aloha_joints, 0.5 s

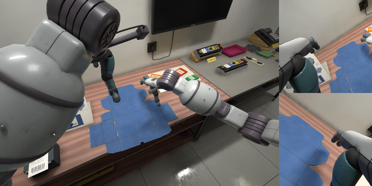R joints 61 18 -38 94 11 -76 37, 834 -57 69, 11 0 -99, 99 4 11, 119, tips 22 -45 130, 30 160 130, 6 160 131. L joints 89 49 -39 126 58 -106 54, 646 209 412, 0 0 -100, -100 0 0, 119, tips 21 45 130, 30 -160 131, 6 -160 131. Torso joints 466. Base. Camera 276 251 697, 67 -28 -69, -42 -91 -4
[1.554, 0.861, -0.684, 2.196, 1.010, -1.856, 0.945, 1.00, 0.021, 0.045, 0.130, 0.030, -0.160, 0.131, 0.006, -0.160, 0.131, 1.068, 0.322, -0.670, 1.637, 0.200, -1.332, 0.639, 1.00, 0.022, -0.045, 0.130, 0.030, 0.160, 0.130, 0.006, 0.160, 0.131, 0.466, 0.000, 0.000, 0.000]

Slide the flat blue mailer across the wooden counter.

[1.550, 0.904, -0.749, 2.178, 0.999, -1.751, 0.935, 1.00, 0.021, 0.044, 0.130, 0.030, -0.159, 0.132, 0.006, -0.160, 0.131, 1.067, 0.321, -0.671, 1.636, 0.200, -1.332, 0.640, 1.00, 0.022, -0.045, 0.130, 0.030, 0.160, 0.130, 0.006, 0.161, 0.132, 0.465, 0.000, 0.000, 0.000]
